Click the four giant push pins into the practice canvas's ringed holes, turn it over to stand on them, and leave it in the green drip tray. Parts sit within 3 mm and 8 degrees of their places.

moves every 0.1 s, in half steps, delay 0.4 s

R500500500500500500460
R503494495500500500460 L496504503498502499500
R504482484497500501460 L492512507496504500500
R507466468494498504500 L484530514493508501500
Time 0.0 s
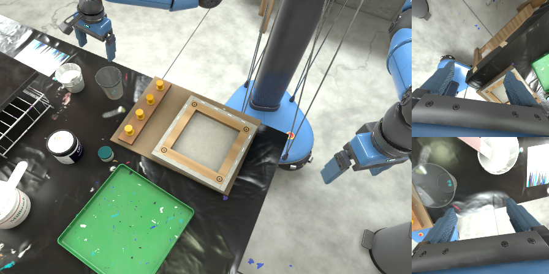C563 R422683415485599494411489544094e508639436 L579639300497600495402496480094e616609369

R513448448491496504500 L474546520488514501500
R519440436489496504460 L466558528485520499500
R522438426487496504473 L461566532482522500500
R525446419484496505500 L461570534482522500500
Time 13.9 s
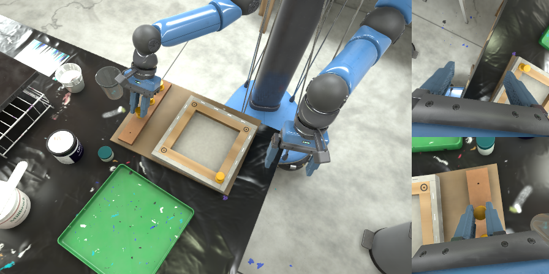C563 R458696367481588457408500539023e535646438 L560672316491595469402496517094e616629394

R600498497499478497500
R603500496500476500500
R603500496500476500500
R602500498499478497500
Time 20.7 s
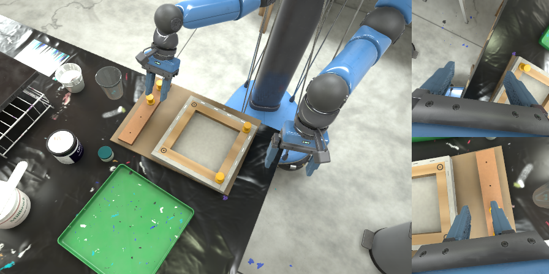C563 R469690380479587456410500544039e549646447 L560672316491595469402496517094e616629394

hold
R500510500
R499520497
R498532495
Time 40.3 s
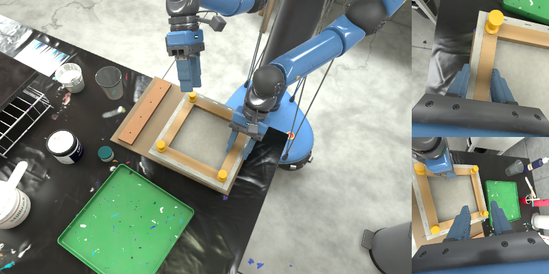C563 R499647355513573433461442429039e540646441 L531690332478587457409498542040e609630404

R511488465476488526500 L502436429516472513500
R510488467476488526500 L502436429516472513500
R510488467476488526500 L502440434516474513500
R511488465476488526500 L500444437514476512500
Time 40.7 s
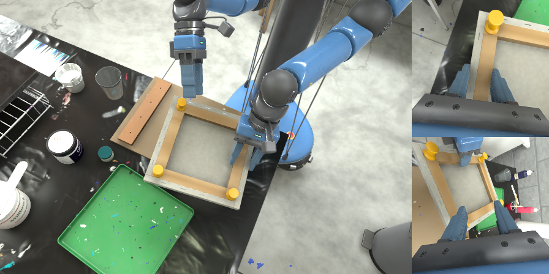C563 R500645348507565424476427436051e543646444 L532675317478590463404486522040e604622393

R511490465476488526500 L501460453510482507500
R513488466476488526500 L500474473504490504500
R512486468477488524500 L501486489501496503500
R510488471478488522500
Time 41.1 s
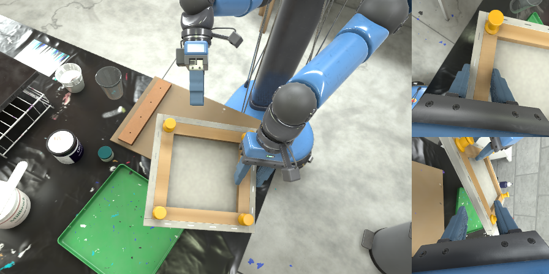C563 R502643340503551414497414449051e546646448 L532662302477593470403476499040e599606379

R508490479482492518500 L499498502499500502500
R506494488489494512500
R504496493495496506500
R501498498
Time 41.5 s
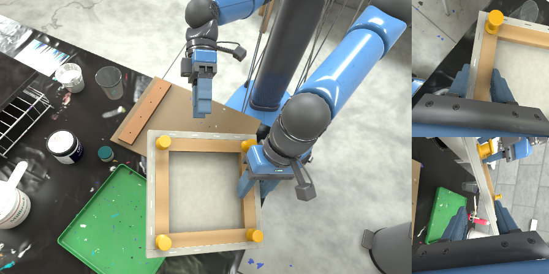C563 R505640332503535406519408466051e547646449 L532656294477593472404473488040e597594372

hold
hold
hold
hold
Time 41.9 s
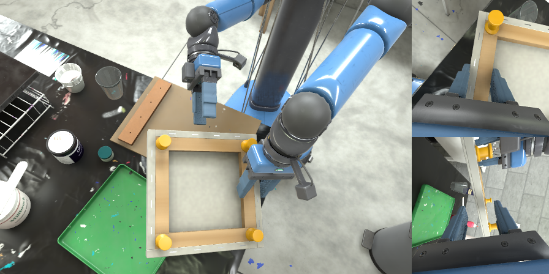C563 R506639329504526404530408476051e547646449 L532655295477593472405473488040e597595372

R502498501 L500498500
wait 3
R501502489
R502506474
R502512456
R502518443
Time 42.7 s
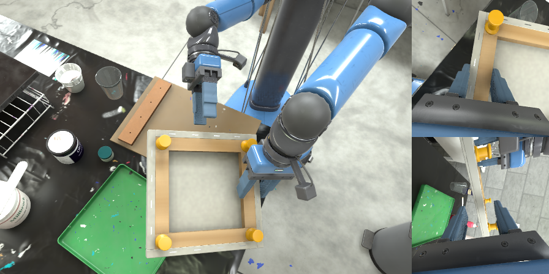C563 R506639329505526404530408476051e547646449 L532656294477593472404473488040e597595372

R504516439
R503514445 L500498500501500503500
R502510461
R502506474
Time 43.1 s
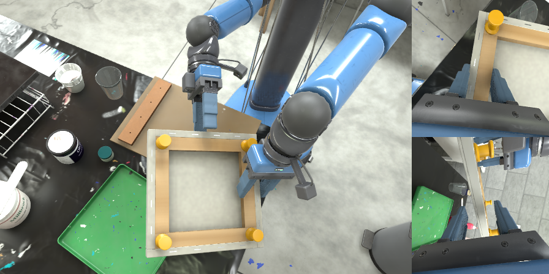C563 R507641321505526404530408476051e544646446 L532655295477593472405473488040e597595372

hold
hold
R501500503500500500460
R500500500498500499460
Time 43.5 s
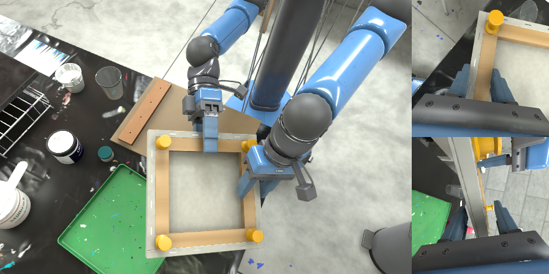C563 R507644310505526404530408476051e540646437 L532656294476593472405472488040e598595372

R500500500500500500460
R500500500500500500460
R502498501500500500467
hold
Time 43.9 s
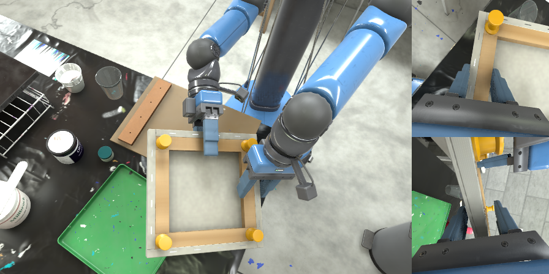C563 R507644310505526404530407477051e539646436 L532655295476593472405472488040e598595372

hold
hold
L500500500500500500523
hold
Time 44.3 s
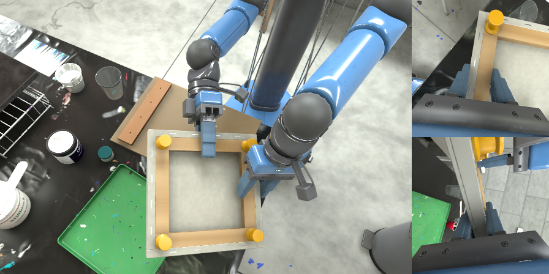C563 R507644309504526404530407476023e539646436 L532655294476593472405472488040e598595372

hold
hold
hold
hold
hold
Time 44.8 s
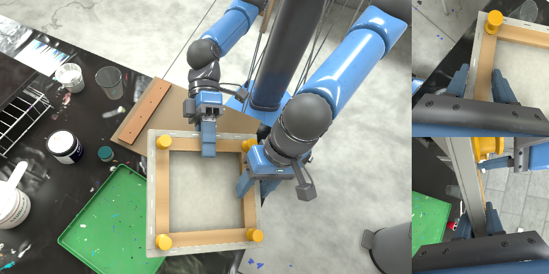C563 R507645309505526404529408476023e539646436 L532655294476593473405472488053e597595372

hold
L504488497
L507474495
L514456489
L520444488
R498496499500498504500 L517452488
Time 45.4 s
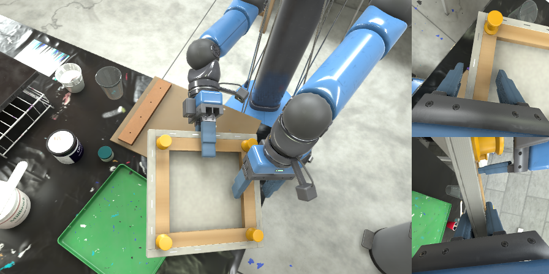C563 R507645309505526404530408476023e539646436 L532655294476593473405472488063e597595372

R492494498503496513500 L511468492
R487490495505494521500 L504484496
R483488494506492528500
R479488492508492533500
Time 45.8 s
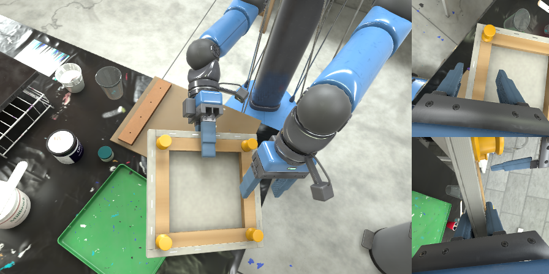C563 R507645309505527404530408476023e539646436 L535645292476593472405472488063e599595371

R479488494507492535500
R480488495507490535500
R481490493508490533500
R479490492508492533500
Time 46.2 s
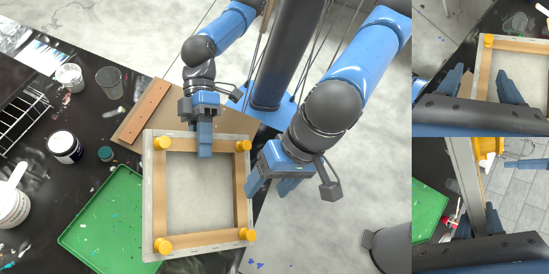C563 R504643308505532405547416474023e537645433 L536643291476593473405472488063e600594370

R479492494507492535500
R479492492507490535500
R479494492508490533500
R479494494508490533500
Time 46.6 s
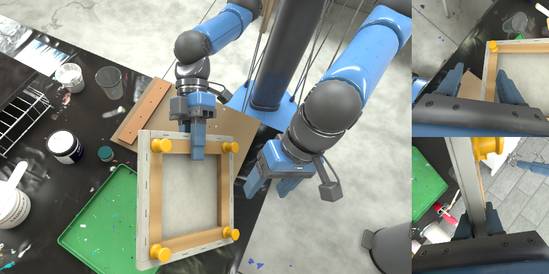C563 R499641306502540408570434473023e534644427 L536643291476593472405472488063e599594370

R480496495510492534500
R481496493508492533500
R479498492508490533500
R477498493507490535500
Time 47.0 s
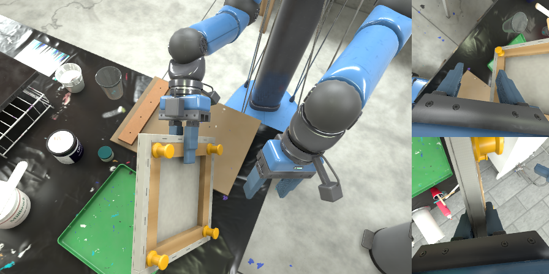C563 R495640304497546411587457475023e532643423 L536643291476593473405472488063e599594370

R479498494507490535500
R479500494510492534500
R479500494510492534500
R479502494508490533500
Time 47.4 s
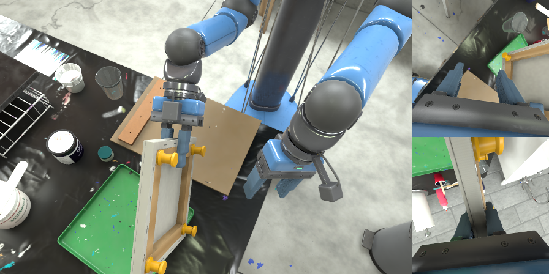C563 R490639303491550414596483480023e530642418 L536643291476593472405472488063e599594370

R479504494508490533500
R479502492507490535500
R479502492507490535500
R479506494508492533500
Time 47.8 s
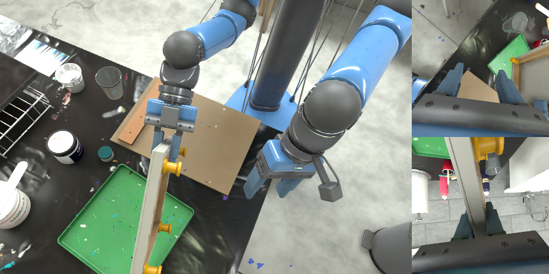C563 R485640301483553417599511487023e528640415 L536643291476593473405472488063e599594370

R479506494508492533500
R479506492510490534500
R479506492509490536500
R479508494507490535500
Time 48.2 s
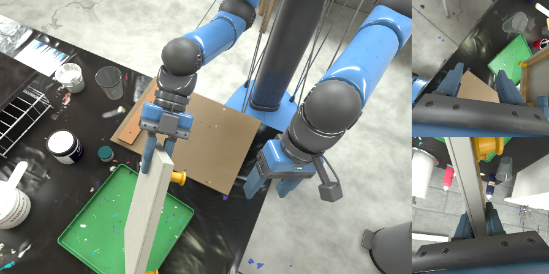C563 R480641299475553419593537496023e528640413 L536643291476593473405472488063e599594370

R479508494508490533500
R477510493508492533500
R479510494508492533500
R479512494510490534500
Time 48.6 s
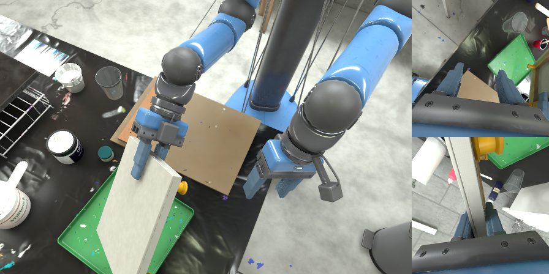C563 R475644297467551421579560506023e527639412 L536643291476593473405472488063e599594370

R479512492509490536500
R479514492507490535500
R481516493508490533500
R480516495508492533500
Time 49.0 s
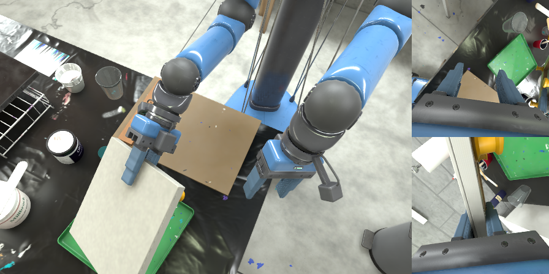C563 R470646295460548422560578516023e527639411 L536643291476593473405472488063e599594370

R480514495509492531500
R485510495506494523500
R491506495504496515500
R498502499500498509500
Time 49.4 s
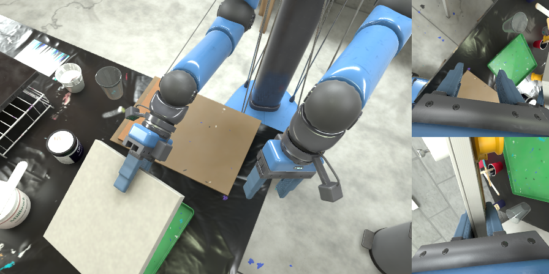C563 R465650293454541421536590526023e527638410 L536643291476593473405472488063e599594370

hold
R502496501500500500500
hold
hold
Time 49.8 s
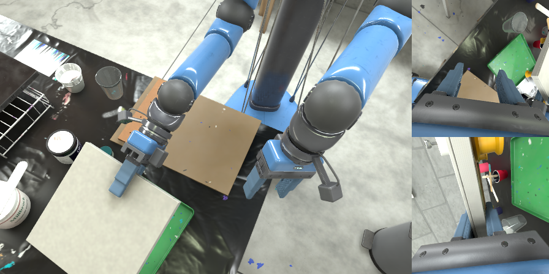C563 R462653292451537421520593532023e526638410 L536643291476593473405472488063e599594370

R499500502
R499508502e499510502 L501508503e499510502
R502522501e500524500 L501522503e499526502
R502536501e500536500 L500538500e500536500
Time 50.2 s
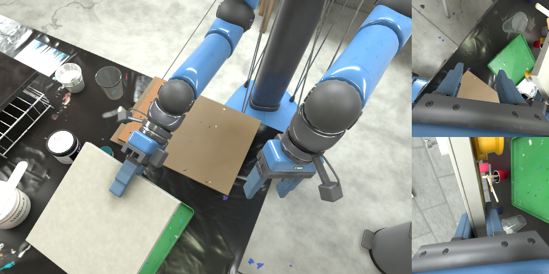C563 R462653292451538421520593532023e526638409 L536643291476593473405472488063e599594370

R500546500e501542503 L500548500e500540500
R500546500e499542502 L500546500e500542500
R500540500e500542500 L500542500e500540500
R501538503e500540500 L500540500e500540500
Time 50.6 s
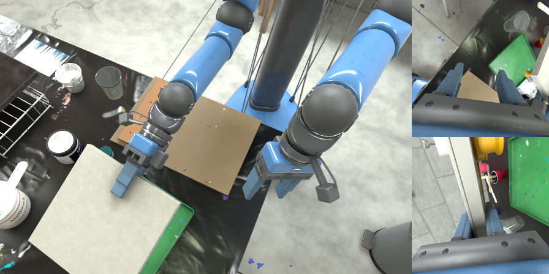C563 R462656292451537421520593532023e526640410 L536646291476593472405472488063e600597370

R501538503e500540500 L502538501e500540500
R501536503e500540500 L502536501e500540500
R502526501e500540500 L502528501e498538499
R500512500e500528500 L500512500e498526499
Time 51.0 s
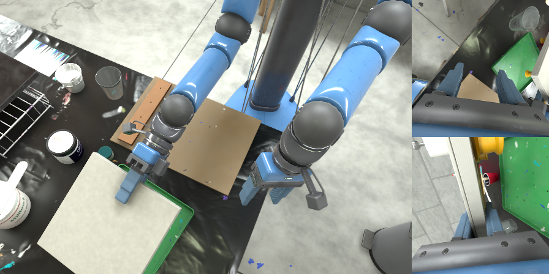C563 R462667292451537421520593532023e526650410 L536657291476593473405472488063e600606370

hold
L501498503
hold
hold
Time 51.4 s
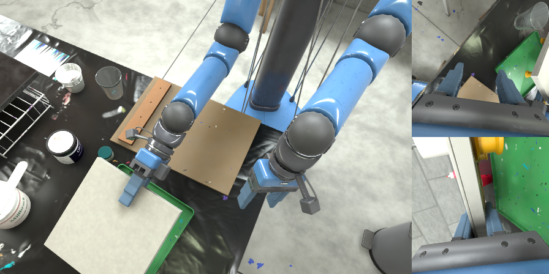C563 R462675292451538421520593532023e526658410 L536664291476593473405472488063e600615370

R502512501
R502526501499500502500
R502534501
R503534504
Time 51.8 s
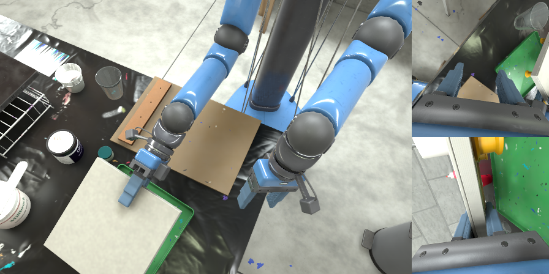C563 R462674292451537421520593532023e526660409 L536664291476593472405472488063e599616370

R503528504
R501520503
R500510500
hold
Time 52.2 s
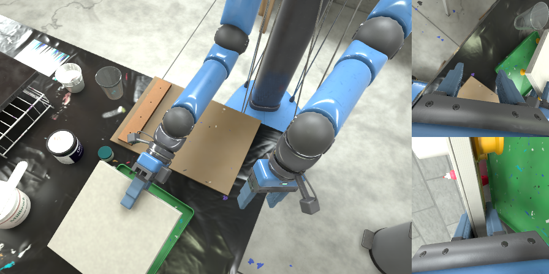C563 R462680292451537421519593532023e526660410 L536664291476593473405472488063e600616370

hold
hold
R501500503500500500540
R501500503500500500540
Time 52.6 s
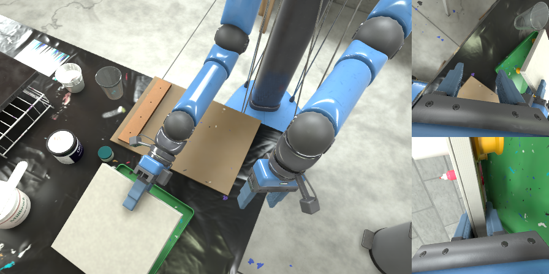C563 R462684292451537421519593531023e526660410 L536664291476593473405472488063e600616370

R502498501500500500540
R500498500500500500540
R500500500500500500527
hold
hold
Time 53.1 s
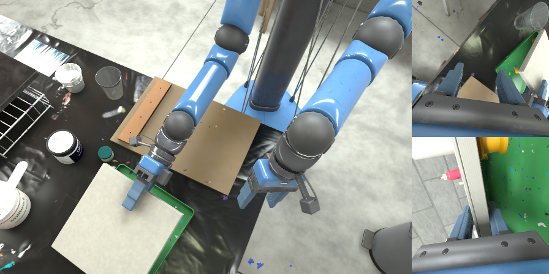C563 R462684292451537421520593531040e526660410 L536664291476593472405472488063e600616370

hold
hold
hold
R502502501503500499500
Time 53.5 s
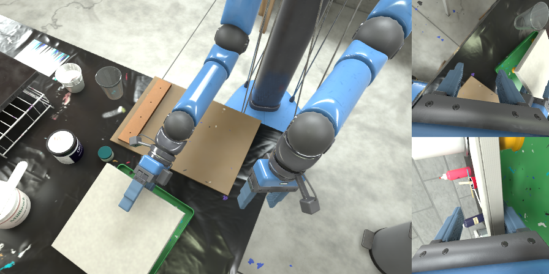C563 R462684292451537421520593531074e526660410 L536664291476593473405472488063e600616370

R501510503506500496500
R502524505513500491500
R504538509522500487500
R506544510529500483500
R506546510530500481500
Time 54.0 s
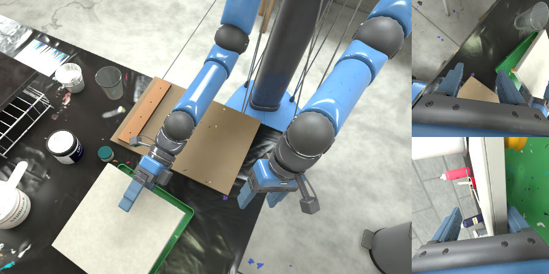C563 R463685292451538422520592533074e526660410 L536664291476593472405472488063e600616370

R508540511523500485500
R509526513516500490500
R510514516510500494500
R511502519
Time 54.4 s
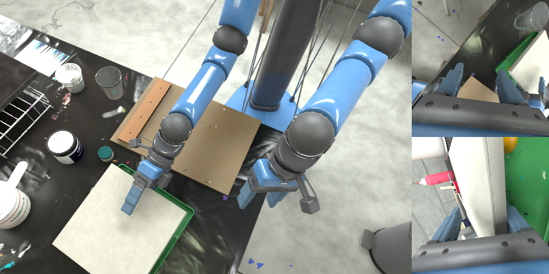C563 R464694294456557430530582548074e525659407 L536664291476593472405472488063e600616370

R513498522
R515498523
R514494521
R514488521
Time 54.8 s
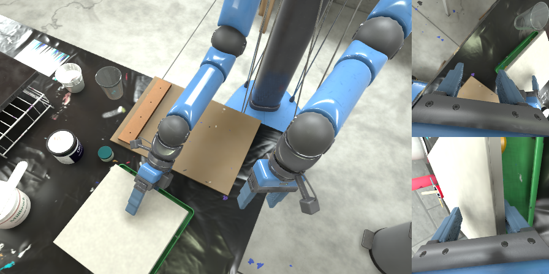C563 R465699297461567437535575557074e524657405 L536664291476593473405472488063e600616370

R513480522
R513480522
R516480526
R522480536
